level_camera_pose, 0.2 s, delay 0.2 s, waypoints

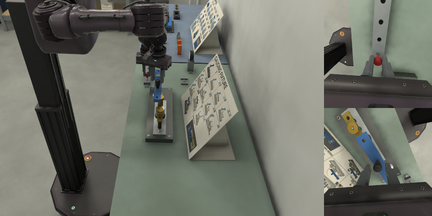R -2 699 1045, 0 100 -1, -89 0 45, 34. L -60 832 1294, 0 100 0, 100 0 -2, 18. Base. Camera 1754, 2 64 77, 100 -3 0
R499675511500600499411500545034 L485708573500600500600500498018 B500500500

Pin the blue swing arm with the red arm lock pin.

R499667499500600500410500545069 L485693571499600500600501497000
